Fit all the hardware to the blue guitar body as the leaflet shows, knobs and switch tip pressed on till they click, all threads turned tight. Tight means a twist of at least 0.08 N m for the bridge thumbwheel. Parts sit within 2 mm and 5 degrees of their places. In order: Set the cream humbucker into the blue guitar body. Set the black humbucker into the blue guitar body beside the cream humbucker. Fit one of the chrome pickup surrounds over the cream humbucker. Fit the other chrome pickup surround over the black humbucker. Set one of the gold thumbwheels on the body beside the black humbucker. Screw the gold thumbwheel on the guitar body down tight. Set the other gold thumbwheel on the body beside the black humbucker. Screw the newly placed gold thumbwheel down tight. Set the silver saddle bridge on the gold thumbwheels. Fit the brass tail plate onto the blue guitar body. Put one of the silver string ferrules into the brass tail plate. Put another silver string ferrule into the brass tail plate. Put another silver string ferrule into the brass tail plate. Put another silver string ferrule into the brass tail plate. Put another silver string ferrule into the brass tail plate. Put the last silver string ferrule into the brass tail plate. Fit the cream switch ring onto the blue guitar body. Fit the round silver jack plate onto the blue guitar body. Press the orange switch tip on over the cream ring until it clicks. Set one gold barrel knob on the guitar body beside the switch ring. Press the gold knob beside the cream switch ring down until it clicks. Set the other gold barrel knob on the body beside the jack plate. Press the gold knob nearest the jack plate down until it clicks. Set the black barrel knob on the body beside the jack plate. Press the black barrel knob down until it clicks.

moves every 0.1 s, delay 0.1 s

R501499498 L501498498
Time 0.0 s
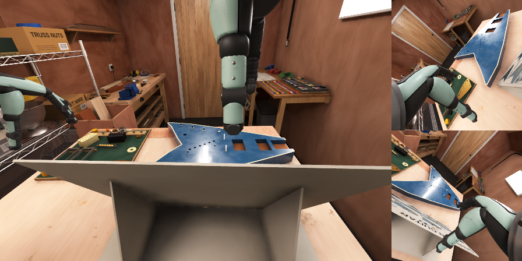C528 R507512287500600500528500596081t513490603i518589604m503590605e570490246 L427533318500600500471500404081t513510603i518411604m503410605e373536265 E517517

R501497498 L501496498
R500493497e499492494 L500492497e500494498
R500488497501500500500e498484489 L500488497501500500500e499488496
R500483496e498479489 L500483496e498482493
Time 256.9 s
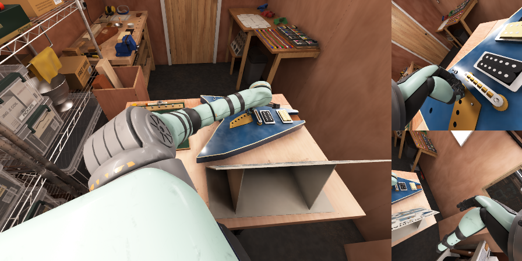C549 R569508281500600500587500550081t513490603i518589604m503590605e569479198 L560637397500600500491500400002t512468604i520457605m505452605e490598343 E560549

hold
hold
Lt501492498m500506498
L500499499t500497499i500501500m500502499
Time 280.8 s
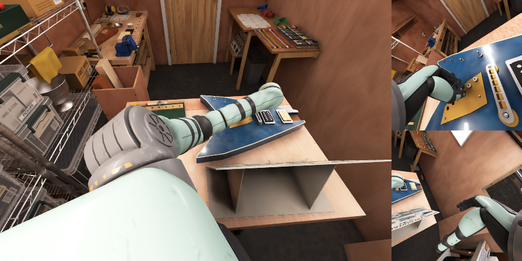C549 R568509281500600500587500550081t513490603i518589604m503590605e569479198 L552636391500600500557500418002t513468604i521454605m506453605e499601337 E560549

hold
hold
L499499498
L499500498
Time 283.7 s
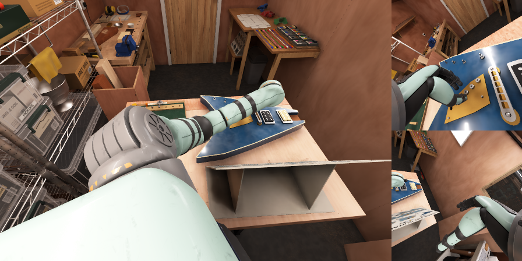C549 R568509281500600500587500550081t513490603i518589604m503590605e569479198 L550631391500600500557500418019t513476604i520445605m506445605e497602337 E560549

L458489507500496501500
L452495508500496500500e467509502
L450497509500496500500
L449497509500496501500
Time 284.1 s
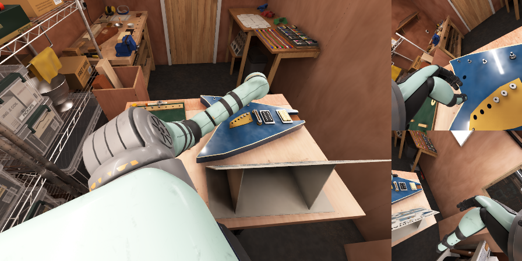C549 R568509281500600500587500550081t513490603i518589604m503590605e569479198 L532628395500600500561500421019t513476604i520445605m506445605e484606337 E560549

L450497509500495501500
L451497509500494501500e466501500
L451497509501493500500
L451498509500492500500
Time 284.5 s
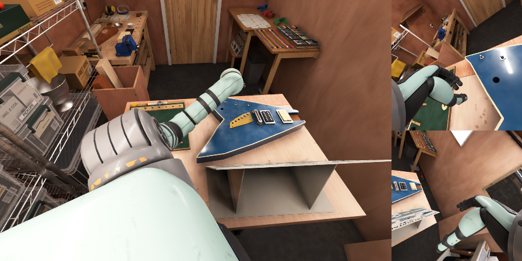C549 R569508281500600500587500550081t513490603i518589604m503590605e569479198 L510627400500600500567500426019t513476604i520445605m506445605e469607337 E560549

L450498509500490501500
L450498509500489501500e473496499
L450499508500488501500
L450499509500487501500
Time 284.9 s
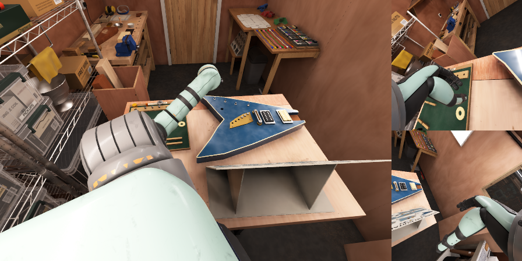C549 R569508281500600500587500550081t513490603i518589604m503590605e569479198 L488627404500600500578500437019t513476604i520445605m506445605e458606336 E560549

L451499509500486500500
L451499509501486500500e480491501
L453499508501486501500e480489502
L455500507500486501500e483489503
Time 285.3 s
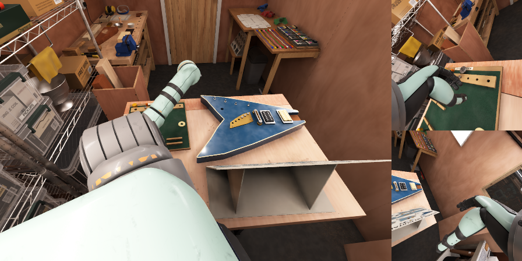C549 R569509281500600500587500550081t513490603i518589604m503590605e569479198 L466628409500600500589500455019t513476604i520445605m506445605e449602336 E560549

L460502506500487500500
L468504505501490500500
L477508503501493501500
L486512501500496501500
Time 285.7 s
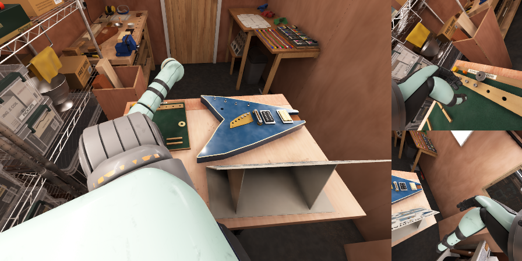C549 R569508281500600500587500550081t513490603i518589604m503590605e570479198 L450630412500600500596500471019t513476604i520445605m506445605e445599337 E560549

L494511500
L499507499
hold
L500500498
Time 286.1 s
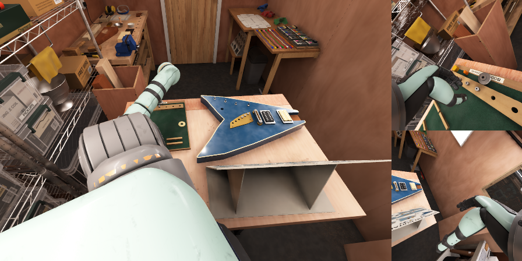C549 R569508281500600500587500550081t513490603i518589604m503590605e570479198 L448635413500600500596500473019t513476604i520445605m506445605e444599336 E560549

hold
L500498499
L501499501
L503505507501499500500
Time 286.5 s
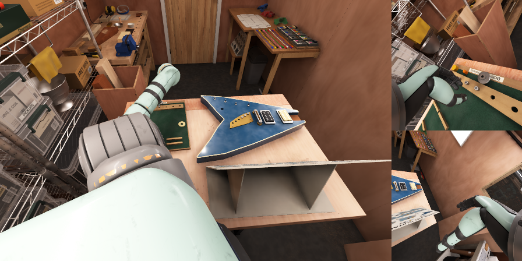C549 R569508281500600500587500550081t513490603i518589604m503590605e570479198 L448635413500600500596500473019t513476604i520445605m506445605e444599337 E560549

L504510512
L504511511
L503510508500500499500
L501508503
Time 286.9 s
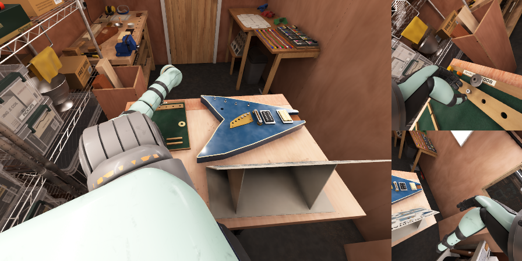C549 R569508281500600500587500550081t513490603i518589604m503590605e569479198 L449640418500600500597500474019t513476604i520445605m506445605e448596340 E560549

L500507499
L500505498
L500503498
hold
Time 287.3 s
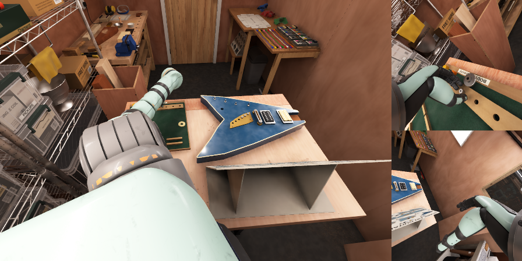C549 R569508281500600500587500550081t513490603i518589604m503590605e570479198 L450643418500600500597500474019t513476604i520445605m506445605e449597341 E560549

hold
Lt500499500m500501500
Lt500495500i500504500m500505500
hold
Lt500495500i500504500m500505500
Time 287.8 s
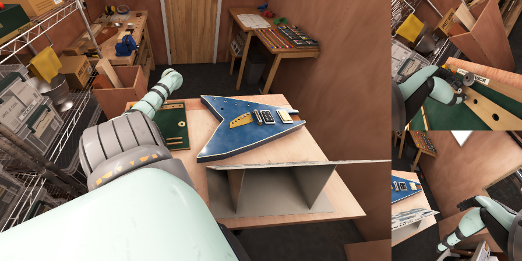C549 R569508281500600500587500550081t513490603i518589604m503590605e570479198 L450644418500600500597500474012t513473604i520447605m506449605e448597340 E560549

Lt500496500i500505500m500505500
Lt500496500m500505500
Lt500496500i500505500m500505500
Lt500501500i500505500m500500499
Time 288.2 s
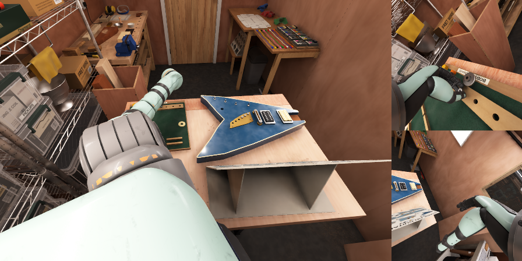C549 R569508281500600500587500550081t513490603i518589604m503590605e570479198 L450644418500600500597500474006t513470605i520452605m506452606e448597341 E560549

Li500505500
Lt500494498i500501499m499504498
Lt500489497i499501499m499506499
Lt501489497
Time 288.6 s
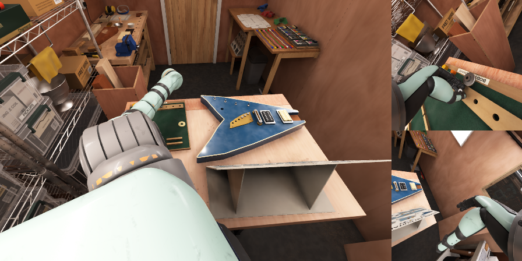C549 R569508281500600500587500550081t513490603i518589604m503590605e570479198 L450644418500600500597500474004t513470605i520454605m505453605e448597340 E560549

Li499502498
Li499504498m500505497
Lm500506497
L500496499t500492497
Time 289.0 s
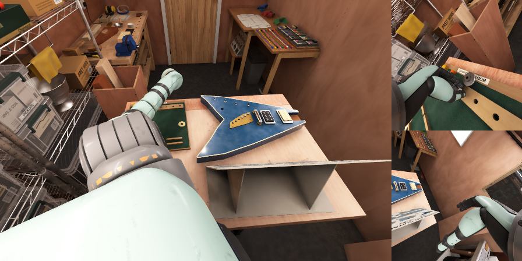C549 R569508281500600500587500550081t513490603i518589604m503590605e570479198 L450644418500600500597500474003t514469605i520453605m505453606e448597341 E560549

L500493499
L500490499
L499488498
L500479498e496495502
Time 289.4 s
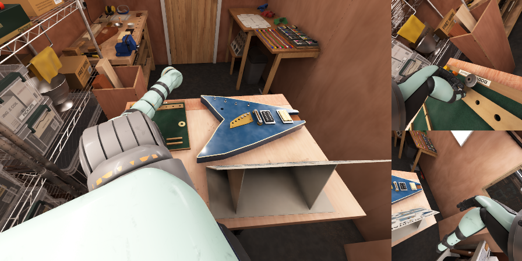C549 R569508281500600500587500550081t513490603i518589604m503590605e570479198 L449641418500600500597500474003t514469604i520454605m505453606e448596340 E560549

L501469498
L510465495500503500500
L522467492500507500500t499490497
L536478488500512500500t499489497
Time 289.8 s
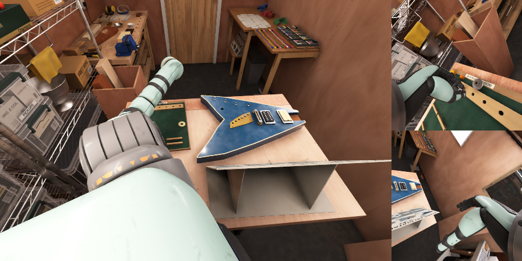C549 R569508281500600500587500550081t513490603i518589604m503590605e570479198 L454627417501600500595500469003t514469604i520454605m505453606e449596341 E560549

L547489485500515500500m499506497
L552495483500517500500t499489496i499504499e514512495
L553497483500517500500m500507497e514509497
L552498483499516500500
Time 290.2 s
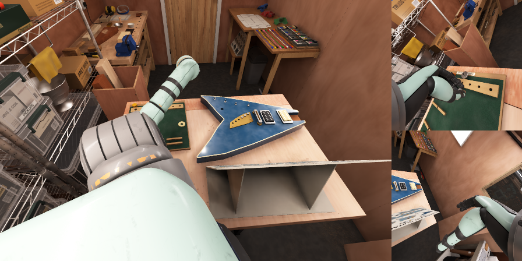C549 R569509281500600500587500550081t513490603i518589604m503590605e569479198 L476625411500600501585500447002t513468604i520453605m505453606e455602338 E560549

L552498483499515500500
L552498483500513500500
L552498483500512499500e525506499
L552498483500510499500e527504500
